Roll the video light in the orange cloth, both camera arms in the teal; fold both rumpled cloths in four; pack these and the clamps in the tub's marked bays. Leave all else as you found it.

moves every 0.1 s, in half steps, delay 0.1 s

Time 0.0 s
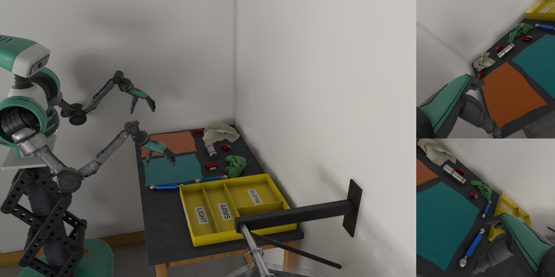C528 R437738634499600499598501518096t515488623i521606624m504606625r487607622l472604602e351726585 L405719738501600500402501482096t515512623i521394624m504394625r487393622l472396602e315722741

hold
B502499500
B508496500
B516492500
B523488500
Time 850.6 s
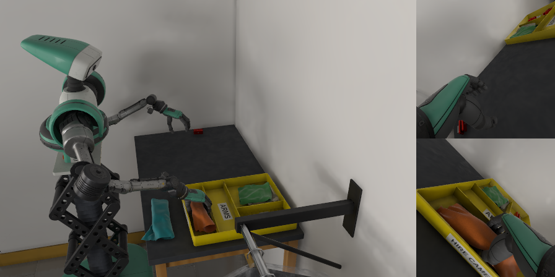C528 R482765579510599503590490543040t514521624i521577625m504575625r488575621l472580609e400682514 L455741721523597495405524520066t515494624i521412625m504412625r488412622l473410609e344730721

Rt503486500i500498500m499506501r499506501l500498500
R500498500500500500500t502498500i500496500m500501500r500498500l500493500
Rt502507498i500493499m500498499r500497500
Rt502511498i500491499m500495499r500495500l500493500
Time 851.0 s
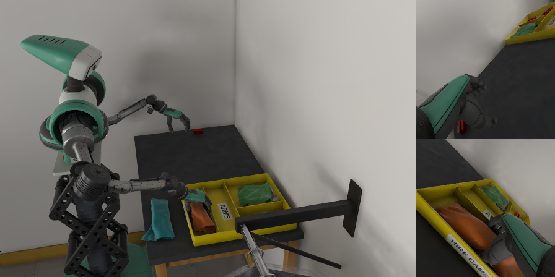C528 R482764579510599503590489543041t514519625i521576626m504574625r488574622l472577609e400682514 L455741721523597495405524520066t515494624i521412625m504412625r488412622l473410609e344730721

Rt501509499i500492499r500494500l500495500
Rt501505499i500494499m500497500
Rt500504499r500495500l500497500
Rt500504500i500496500
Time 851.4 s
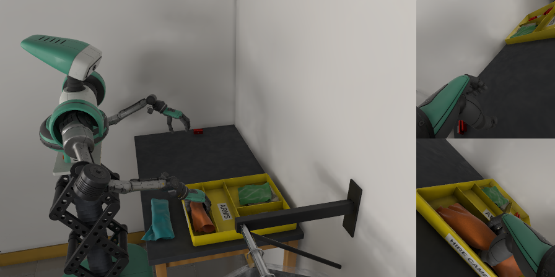C528 R482765579510599503590490543039t516519624i521574625m504571625r487570622l472570609e400682514 L455741721523597495405524520066t515494624i521412625m504412625r488412622l473410609e344730721

Rt499503500i500497500
Rt499503500
Rl500498500
hold
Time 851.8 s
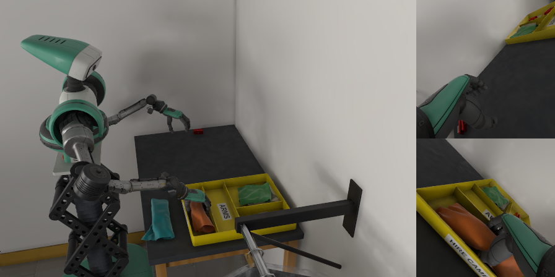C528 R482765579510599503590490543039t516517625i521573626m504570625r487568623l472569609e400682514 L455741721523597495405524520066t515494624i521412625m504412625r488412622l473410609e344730721

hold
Rt499503499
Rt499503500i500498500
hold
hold
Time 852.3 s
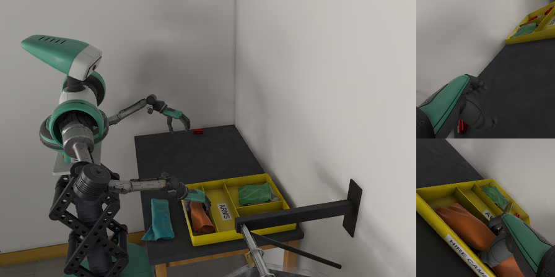C528 R482765579510599503590489543040t516516625i521572626m504570625r487568623l472568609e400682514 L455741721523597495405524520066t515494624i521412625m504412625r488412622l473410609e344730721

Rr500497499
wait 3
Rr500498499l500501500
Ri500500499m500502500r500502499l500504500
Ri500501499m500503500r501505499l500507500
Rt499505500i500501500r501505500l500507500
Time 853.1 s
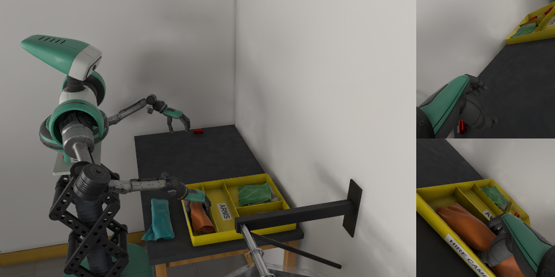C528 R482765579510599503590490543041t515516625i521573625m504570625r487569622l472570609e400682514 L455741721523597495405524520066t515494624i521412625m504412625r488412622l473410609e344730721

Rt500505499m500503500r500504500
Rm500503500r500503500
Rt500504499i500498500r500503500
Rt500504499i500497499
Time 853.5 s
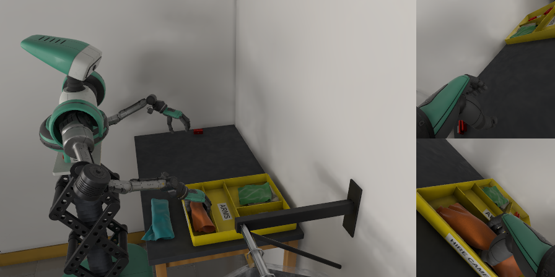C528 R482765579510599503590490543040t515519624i521576626m504573625r488573621l472576609e400682514 L455741721523597495405524520066t515494624i521412625m504412625r488412622l473410609e344730721

Ri500496499
R498494501m499502500r500503500
R498492501i500495500
R500490500t500503500
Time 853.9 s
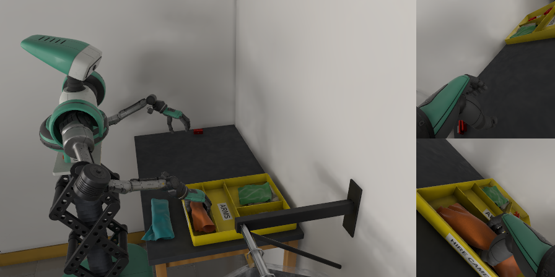C528 R482764579510599503590490543039t515520624i521576625m504574625r488574621l472576609e400682514 L455741721523597495405524520066t515494624i521412625m504412625r488412622l473410609e344730721

R500488500
R500488500i499494499
R500488500r500499500
R500490500t501506499m501499500r500498500
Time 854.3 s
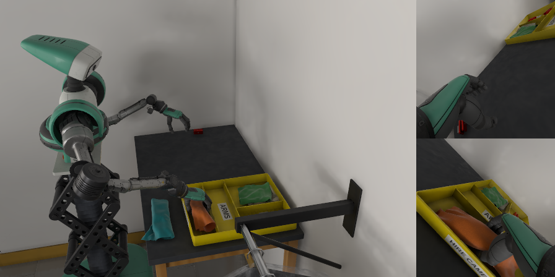C528 R482763579510599503590490543041t514518625i521575626m503575625r488576621l472576609e399681514 L455741721523597495405524520066t515494624i521412625m504412625r488412622l473410609e344730721

R500490500i500494499
R497492500
Ri500496499r500496500l500496500
Rr500494500l500495500
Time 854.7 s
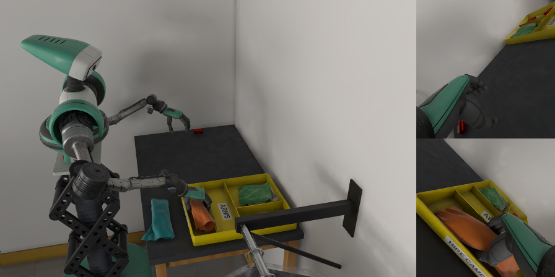C528 R482761579510599503590490543041t515518624i521574626m504574625r488574622l472576609e399681513 L455741721523597495405524520066t515494624i521412625m504412625r488412622l473410609e344730721

hold
hold
hold
hold
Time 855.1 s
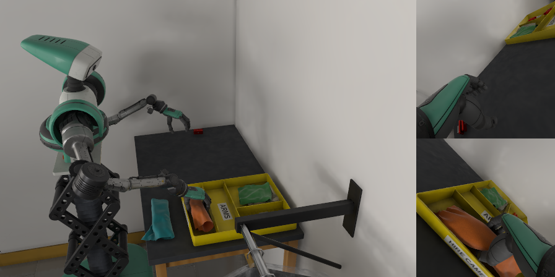C528 R482761579510599503590490543041t516518624i521574625m504574625r488571622l472572609e399680513 L455741721523597495405524520066t515494624i521412625m504412625r488412622l473410609e344730721

hold
R500498500500504500500
R500498500500510500500
R498500501500514500500
R497500500500518500500
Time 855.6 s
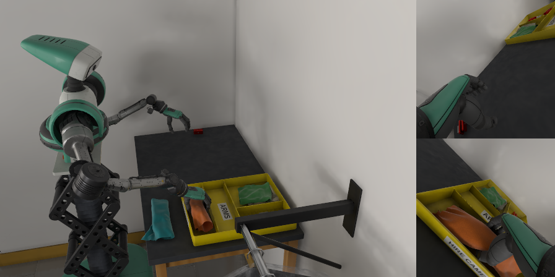C528 R482761579510599503591490540041t516518624i521574625m504574625r488571622l472572609e399681513 L455741721523597495405524520066t515494624i521412625m504412625r488412622l473410609e344730721

R497500500500520500500
R496500501500520500500e504500502
R496500501500514500500
R498498501500510500500
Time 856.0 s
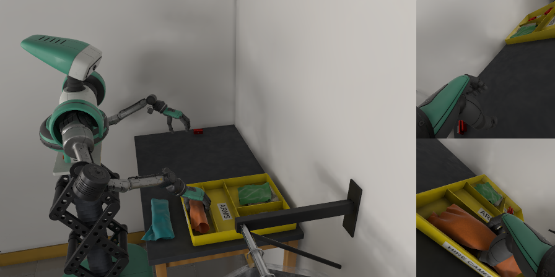C528 R481762579510599502595490528041t516518624i521574625m504574625r488571622l472572609e399682514 L455741721523597495405524520066t515494624i521412625m504412625r488412622l473410609e344730721

R499498498500506500500
hold
hold
hold
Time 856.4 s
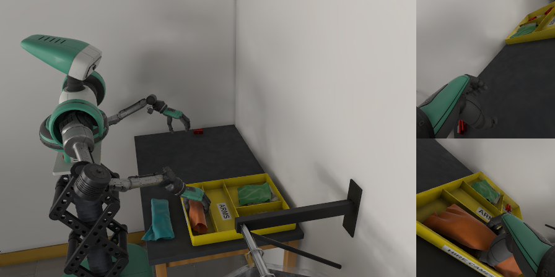C528 R481762578511599501597489523041t516518624i521574625m504574625r488571622l472572609e400682514 L455741721523597495405524520066t515494624i521412625m504412625r488412622l473410609e344730720

hold
Rt499505500i500497500r500498500
R498496501t499502500i500501500m500502500r500502500l500504500
Rt499497500i500504500m500505500r500508500l500509500
Rt500496500i500505500m500506500r500509499l500510500
Ri500503500r500507499
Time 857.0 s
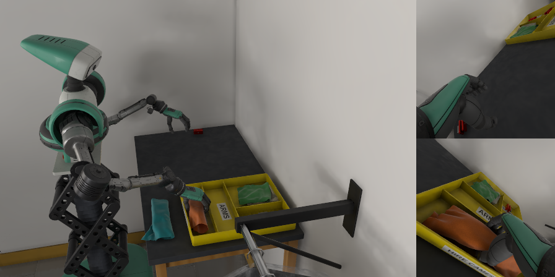C528 R481762579511599501597489523045t515516625i521578626m504576625r487575622l472576610e400682514 L455741721523597495405524520066t515494624i521412625m504412625r488412622l473410609e344730720

Rt500497500
Rr500501500
Rt500497499
hold
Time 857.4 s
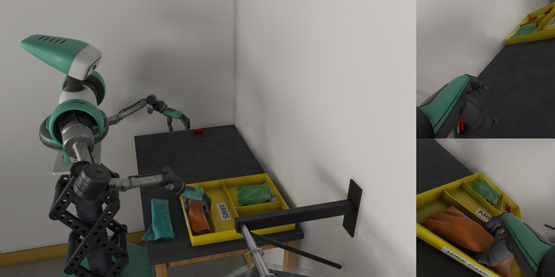C528 R481762579511599501597489523051t515514625i521580626m504580625r487582621l472582610e400682514 L455741721523597495405524520066t515494624i521412625m504412625r488412622l473410609e344730720

hold
R497498500
hold
hold
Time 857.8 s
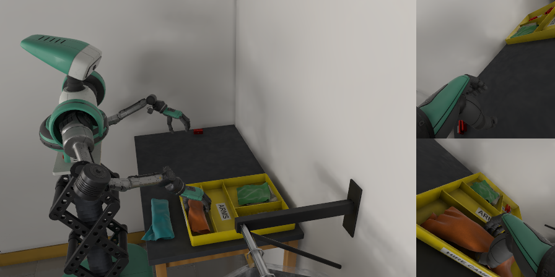C528 R481762579511599501597489523051t515514624i521580626m504579625r487581621l472582610e400682514 L455741721523597495405524520066t515494624i521412625m504412625r488412622l473410609e344730720

R497498500m499502501
hold
Rt499498501
Rm500502500
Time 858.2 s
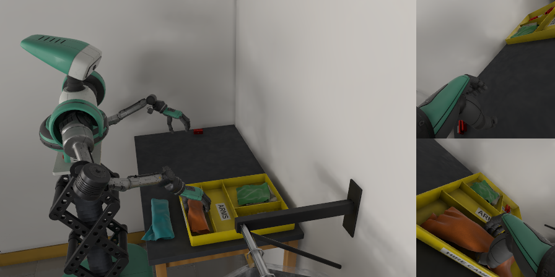C528 R481761579511599501597489523052t515513624i521580626m504580626r487581621l472582610e400682514 L455741721523597495405524520066t515494624i521412625m504412625r488412622l473410609e344730720

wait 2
Rt500499500
hold
R500498500
R500492500
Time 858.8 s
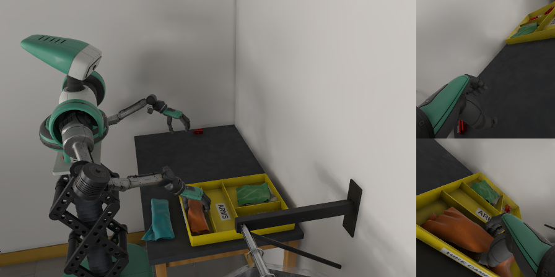C528 R481761578511599501597489523053t514512625i521580626m504580625r487581621l472582610e399682514 L455741721523597495405524520066t515494624i521412625m504412625r488412622l473410609e344730720

R500484500
R500478500t501500499m501500500
R500476500t501501500m500499500
R500474500t500502500
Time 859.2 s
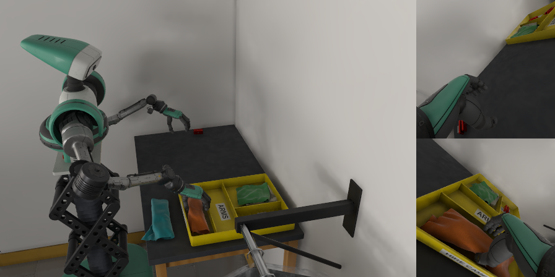C528 R481759578511599501597489523054t515511625i521580626m504582626r487581621l472582610e399680513 L455741721523597495405524520066t515494624i521412625m504412625r488412622l473410609e344730720

R500474500
R502474499t500501500
R502476499
R500476500
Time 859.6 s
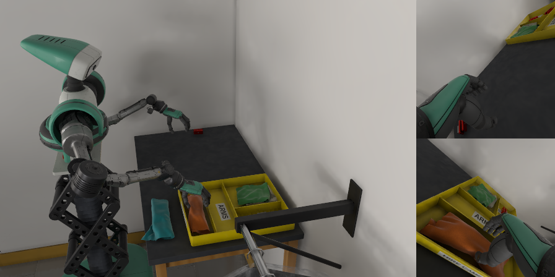C528 R481754578511599501597489523052t515513625i521580626m504581626r487581621l472582610e398678513 L455741721523597495405524520066t515494624i521412625m504412625r488412622l473410609e344730720

R500476500
R500480500
R500488500
R500494500
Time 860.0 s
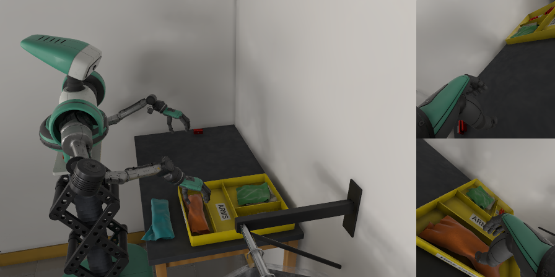C528 R481749578511599501597489523052t515513625i521580626m504581626r487581621l472582610e398676512 L455741721523597495405524520066t515494624i521412625m504412625r488412622l473410609e344730720

hold
hold
hold
B497500500
B486500500
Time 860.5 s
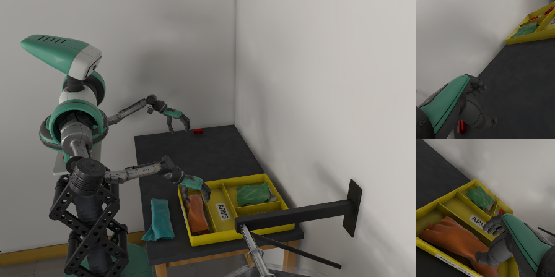C528 R481748578511599501597489523052t515513625i521580626m504581626r487581621l472582610e398676512 L455741721523597495405524520066t515494624i521412625m504412625r488412622l473410609e344730720

B471500500
B458500500
B455500500
B462500500
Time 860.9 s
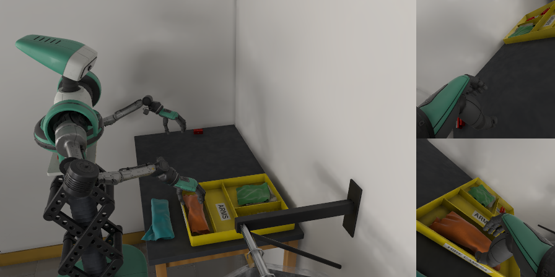C528 R475749577510600501597490523052t515513625i521580626m504581626r487581621l472582610e388676510 L450742720523597495405523520066t515494624i521412625m504412625r488412622l473410609e335730719

B478500500
hold
hold
hold
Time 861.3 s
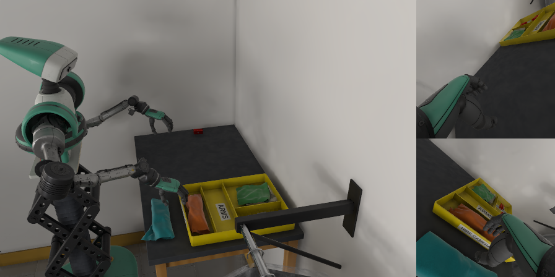C528 R459748574511599501597489523052t515513625i521580626m504581626r487581621l472582610e377675508 L433740716524597495405525520066t515494624i521412625m504412625r488412622l473410609e324730716

hold
hold
hold
R500500500
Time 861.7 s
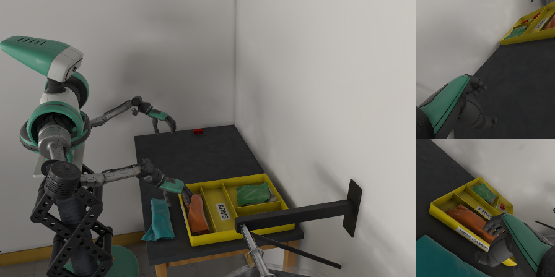C528 R462748574511599501597489523052t515513625i521580626m504581626r487581621l472582610e378676508 L436741717523597495405524520066t515494624i521412625m504412625r488412622l473410609e325730717

hold
hold
hold
R483500498500500503500t500496500i500504500m500504500r500504500l500504500
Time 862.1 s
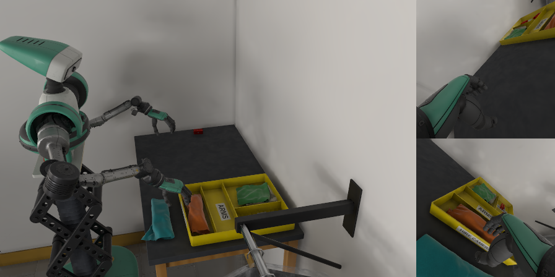C528 R461749574510599501597490523052t515513625i521580626m504581626r487581621l472582610e378676508 L435741717523597495405524520066t515494624i521412625m504412625r488412622l473410609e324730717

R469504496499502506500t500490500i500510500m500509500r500509500l501507499
R455508494500502507500t500487500i500513500m500513500r500513500l501510498
R450510493499502508500
R444512492499504508500l500504499
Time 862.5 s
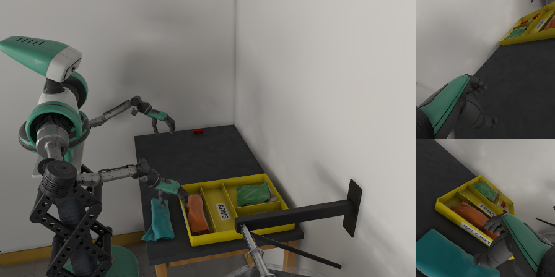C528 R456749574508600501597492522070t515505625i521590626m504589626r487590622l473590609e376673507 L435741717523597495405524520066t515494624i521412625m504412625r488412622l473410609e324730716

R445512494499504508500l499503499
R455508494499502508500
R469506496499502508500
R483502498
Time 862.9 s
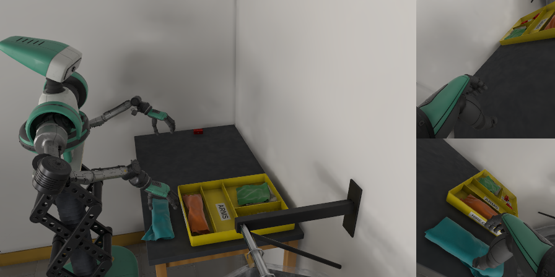C528 R445752572502600500598498520080t515500625i521594626m504594626r487595622l472595607e373669505 L435741717523597495405524520066t515494624i521412625m504412625r488412622l473410609e324730716

hold
R500500500
hold
hold
R500502500
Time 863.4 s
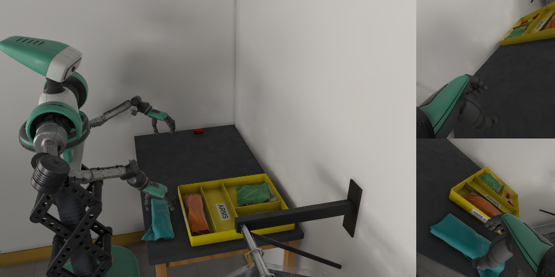C528 R443752572500600500598500520080t515499625i521594626m504594626r487595622l472596607e372668505 L435741717523597495405524520066t515494624i521412625m504412625r488412622l473410609e324730716

R500506500
R499510498
R499512498
R500512500
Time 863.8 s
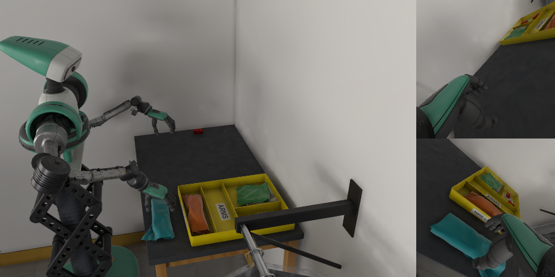C528 R443754572500600500598500520080t515499625i521594626m504594626r487595622l472596607e372669505 L435741717523597495405524520066t515494624i521412625m504412625r488412622l473410609e324730716

R500512500
R499512498
R499512498
R502512499
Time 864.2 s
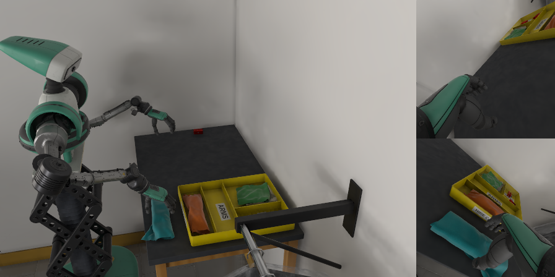C528 R443756572500600500598500520080t515500625i521594626m504594626r487595622l472596607e373670505 L435741717523597495405524520066t515494624i521412625m504412625r488412622l473410609e324730716

R502512499502498499500
R500512500
R499510498
R498510501
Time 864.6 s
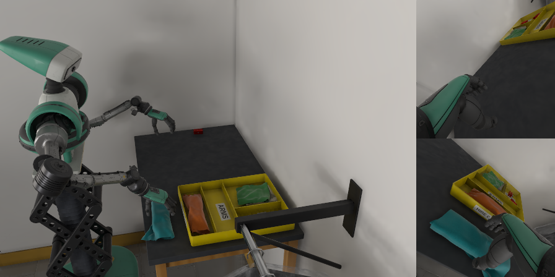C528 R443759572500600500598500520080t515500625i521594626m504594626r487595622l472596607e373671506 L435741717523597495405524520066t515494624i521412625m504412625r488412622l473410609e324730717

R500512500
R500512500
R500512500
R500512500
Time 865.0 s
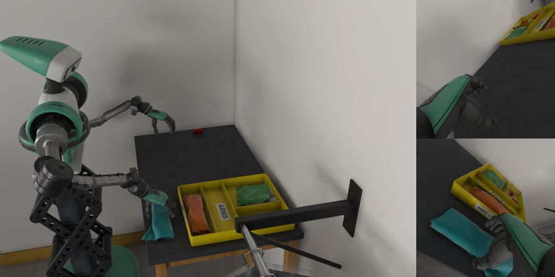C528 R443761572500600501598500520080t515500625i521594626m504594626r487595622l472596607e374672506 L435741717523597495405524520066t515494624i521412625m504412625r488412622l473410609e324730717

R500512500
R500510500
R500510500
R500512500
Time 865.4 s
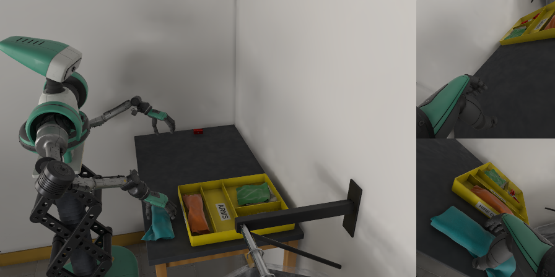C528 R443764572500600501598500521080t515500625i521594626m504594626r487595622l472596607e374674506 L435741717523597495405524520066t515494624i521412625m504412625r488412622l473410609e324730716

R500512500
R499512498
R500508500
R500504500
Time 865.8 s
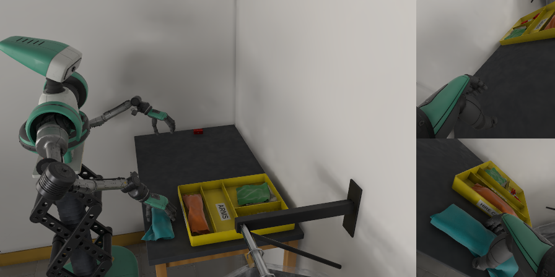C528 R443766571500600500598500520080t515500625i521594626m504594626r487595622l472596607e375675507 L435741717523597495405524520066t515494624i521412625m504412625r488412622l473410609e324730717

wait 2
Rt500503500i500497500m500497500r500496500l500497501
Rt500504500i500496500m500495500r500495500l500496502
Rt500504500r500495500l500497501
Rt500504500i500496500m500495500r500495500l500495502
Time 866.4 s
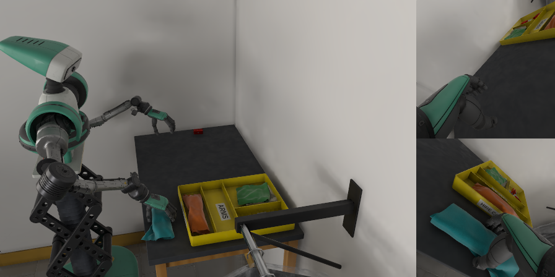C528 R443766571500600500598500520075t515502625i521592626m504592626r487592622l472593608e375676507 L435741717523597495405524520066t515494624i521412625m504412625r488412622l473410609e324730716

Rt500504500i500496500m500495500r500495500l500492501
Rt500504500i500496500m500495500r500495500
Rt500504500i500496500m500495500r500495500
Rt500504500i500496500m500495500r500495500l500496500
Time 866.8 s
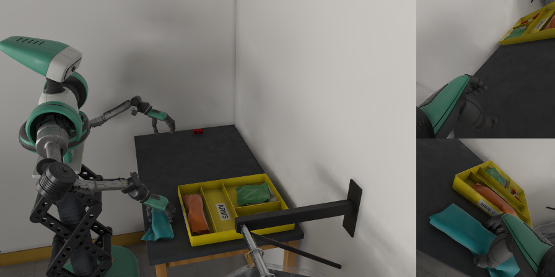C528 R443766571500600500598500520065t515506625i521587626m504586626r487585622l473585609e375676507 L435741717523597495405524520066t515494624i521412625m504412625r488412622l473410609e324730716

Rt500504500i500496500m500495500r500495500l500495500
Rt500504500i500496500m500495500r500495500l500495500
Rt500504500i500495500m500494500r500495500l500495500
Rt500504500i500495500m500494500r500495500l500495500
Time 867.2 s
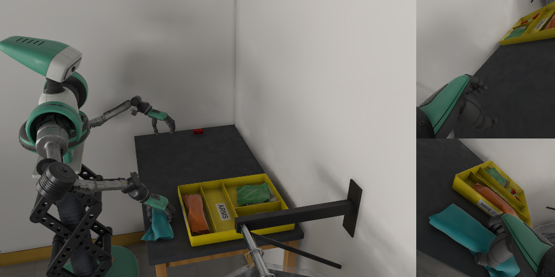C528 R443766571500600500598500520055t515511625i521582626m504580626r487579622l473579609e375676507 L435741717523597495405524520066t515494624i521412625m504412625r488412622l473410609e324730716

Ri500495500m500494500r500495500l500495500
Rt499500500i500495500m500494500r500495500l500495500
Rt500501500i500495500m500493499r500495500l500495500
Rt500501500i500494500m500493499r500495500l500495500
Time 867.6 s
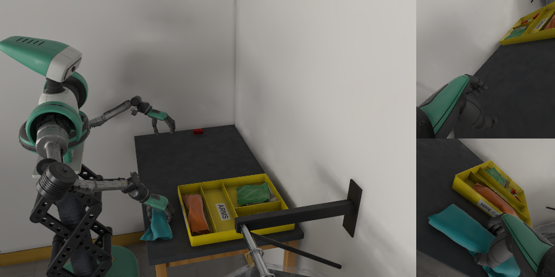C528 R443766571500600500598500520053t515509625i521578626m504577626r487574622l473573609e375676507 L435741717523597495405524520066t515494624i521412625m504412625r488412622l473410609e324730716

Rt500501500i500494500m501493499r500494500l500495500
Rt499501500i500493499m501493499r500494500l500495500
Rt499502500i500492499m500493499r500494500l500495500
Rt499502500m500493499r500494499l500495500
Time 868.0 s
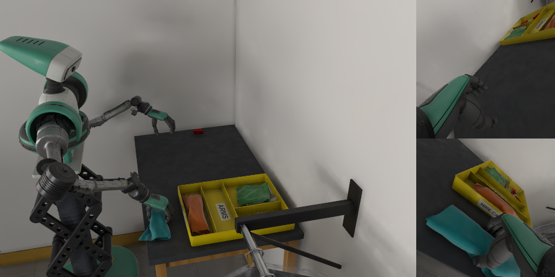C528 R443766571500600500598500520053t516504624i521573626m504571626r487569622l473567609e375676507 L435741717523597495405524520066t515494624i521412625m504412625r488412622l473410609e324730716

Rt499503500i500494500m500494499r500493499l500495500
Rt500503500i500494500m500494499r500493499l500495500
Ri500494499m500494499l500495500
Rt499503500i500492499m500494499r501493499l500495500
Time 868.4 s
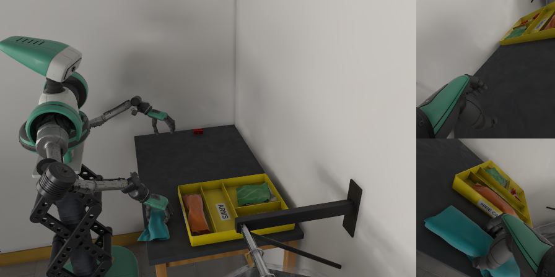C528 R443766571500600500598500520053t516500624i521569626m504567626r487564622l473560609e375676507 L435741717523597495405524520066t515494624i521412625m504412625r488412622l473410609e324730716

Ri500497499m500493499r501493499l500495500
Rt498505500i500497499m501498499r501497499l500501500
Rt498512500i500494498m501497498r501497499l500506500
Rt498518501i500491498m501496498r500496498
